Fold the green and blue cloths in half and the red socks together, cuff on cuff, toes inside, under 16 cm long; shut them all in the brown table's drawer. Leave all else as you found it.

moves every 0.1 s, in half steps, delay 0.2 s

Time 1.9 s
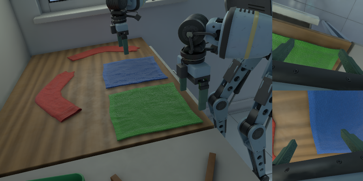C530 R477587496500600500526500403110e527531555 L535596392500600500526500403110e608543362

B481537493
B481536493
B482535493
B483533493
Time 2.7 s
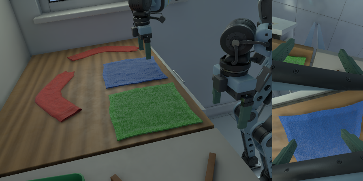C530 R501587477500600500522500402110e553531534 L555596370500600500522500402110e626543338

B489520496
B491516497
B493512497
B496509498
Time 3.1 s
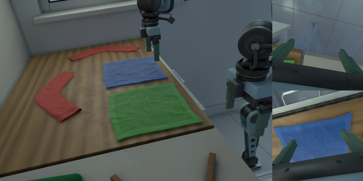C530 R509587471500600500521500402110e561531528 L561596363500600500521500402110e631543331

B498505499
hold
hold
hold
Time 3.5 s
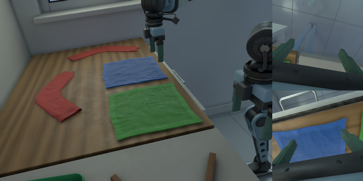C530 R511587468500600500520500402110e563531526 L562596361500600500520500402110e632543328

hold
hold
R501500503500496500460 L497500515499504502460
R500498507499490502460 L495500537499512504460
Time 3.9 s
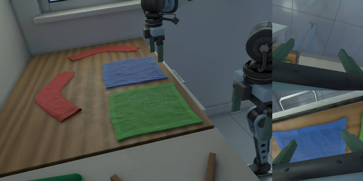C530 R511587469500600500520500402110e563531526 L562596361500600500520500402110e632543329

R502498511496480502460 L492500564497520508460
R503496514493474503460 L490500584496526509460
R502496518493470503466 L487502599496530509460
R502496518495468504500 L486502605497532512469
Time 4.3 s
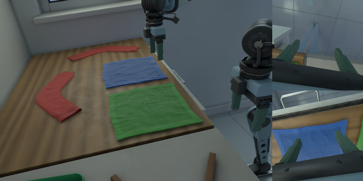C530 R511586470499600498531498405070e563531530 L561596371496600499509499400072e628546333

R502496518495468504500 L486502605497532512500
R502496518493468503500 L487500607497532512500
R502496518493468503500 L487500607497532512500e456510552
R504496519494470506500 L486502605497534512500
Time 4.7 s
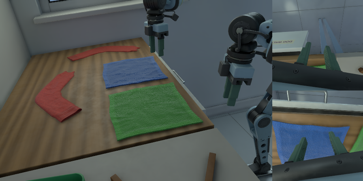C530 R512585474497600493553496415042e565531536 L558596394487599498485496401033e619550344

R503496517494470506500 L486502605497534512500
R502496518493468503500 L486500605497532512500
R502496518493468503500 L486500605497532512500
R502496518493468503500 L486502605497532512500
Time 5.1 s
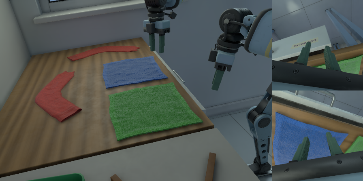C530 R512584478496599488572494430042e567531543 L555596418478597500461491408033e610552357

R502496518495468504500 L487502607497532512500
R502496518495468504500 L489500605497534512500e467492569
R504496519493468503500 L489500605497534512500e468488570
R502496518493468503500 L485502603496532514500e474488572
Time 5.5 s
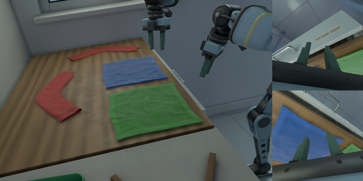C530 R513583482497598482587494451042e568530548 L552597441469595504441484421033e603552373

R502496518492468504500 L486508598496534514500
R503496517492466504500 L486516587496538514500
R502496516494460506500e505490515 L487534568497542515500
R501496513491456506500 L487550549496544517500
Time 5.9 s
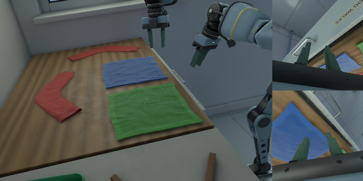C530 R513583487499597477596494474042e571530552 L549598463461592509425475439033e598550388

R501496513491456506500 L488560533496546517500
R502498511492458504500 L488560526496544517500
R500498507495468504500 L491546518497534512500
R499498504496478502500 L495530511497522508500
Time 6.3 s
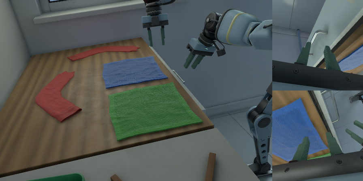C530 R514582490504596471600498507042e571529554 L546609474456587520413463468033e599551392

L497516505499510504500
hold
R501500498500500500500
hold
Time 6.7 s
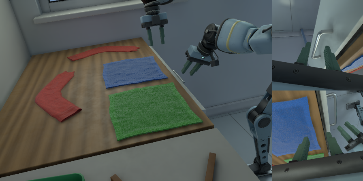C530 R514582490507595470598500520042e571529554 L545614476454585525411458481033e600551393

hold
L496508502
L491518506
L483530511
L478540515
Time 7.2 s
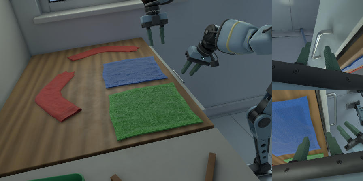C530 R514582490507595470598500520042e571529554 L544616476454585525411458481033e600552394

L476542515
L480538513500500500475
L486530510
L493520507
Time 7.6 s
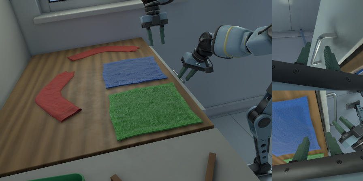C530 R514582490507595470598500520042e571529554 L539624480454585525411458481033e602553403

L502510504500502500500
L516508505
R499502502 L537508510e503508488
L558508514498502499500
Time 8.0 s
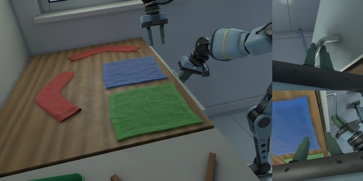C530 R514581490507595470598500520042e571529554 L538627481454585526411458481012e603553405

L574508518
L585508520
L589508520
L588508519
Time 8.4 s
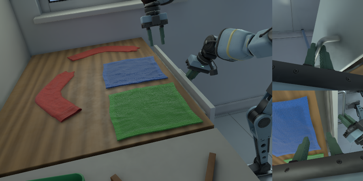C530 R514582490507595470598500520042e571529554 L551627483453585525412457481012e605558401

L588508519e521520497
L588508519e522520500
L589508518e525522502
L589508518e527522506
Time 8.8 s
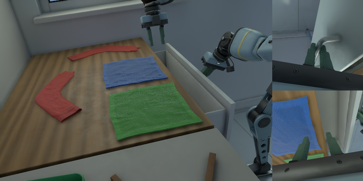C530 R514582490507595470598500520042e571529554 L569627487453585525412457481012e610563399

L584508517
L578508516
L560508511
L541508507
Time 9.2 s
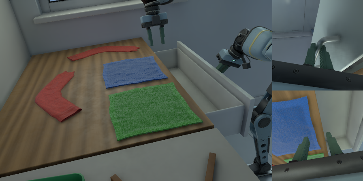C530 R514582490507595470598500520042e571529554 L587627491453585526412457481012e616567401

L522508503
hold
hold
hold
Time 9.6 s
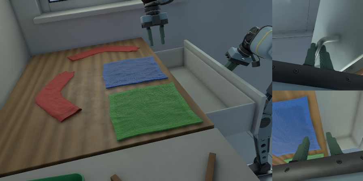C530 R514582490507595470598500520042e571529554 L594627492454585526412457481012e619569402

L501508498498502499526
L501506498
L499500497
L502484497
L508466488499500497500
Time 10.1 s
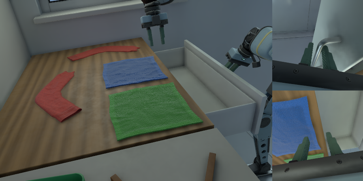C530 R514582490507595470598500520042e571529554 L594628492454585526411458482037e619569402

L512446482500500493504e479488477
L509428472499500487500
L500416464499500483500
R502500494 L489414455500500478500
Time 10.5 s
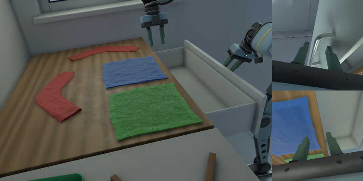C530 R514582490507595470598500520042e571529554 L596618489457587526410461482042e615566397

R504502486 L479422445500500478500
R507504471 L465442429498498482500
R511506457 L454462413498498484500
R515506445497500501500 L446478400499500487500e487468407
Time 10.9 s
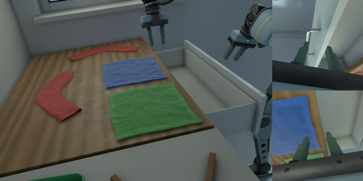C530 R515582488507595470598500520042e571529553 L593601478471592526405475482042e609561386

R515506438 L439486393498500492500e493464402
R516508436 L437488392498500492500e501464407
R517508434 L440488391498498492500e508462412
R516506436498500499500 L440488391498498492500
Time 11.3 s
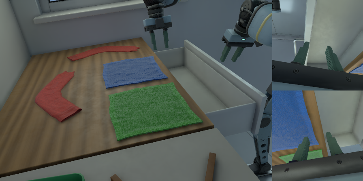C530 R518583476506595468598500520042e569532547 L581596456478595524403483482042e608554365

R516506436 L437488392498500492500
R517508437497500501500 L437488392498500492500
R517506437e491504463 L440488391497498493500
R517506437e490502460 L440488391497498493500
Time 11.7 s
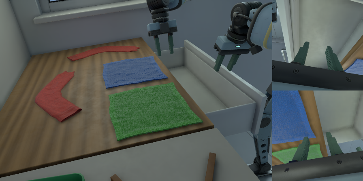C530 R521585462507594468598500520042e567534538 L567593432485596523402489482042e610545349

R516506436498500499500e491506456 L440488391498500492500
R516508436e494508455 L440488391498500492500
R515506438497500501500 L439488393498498492500
R513506439 L441488397498498492500
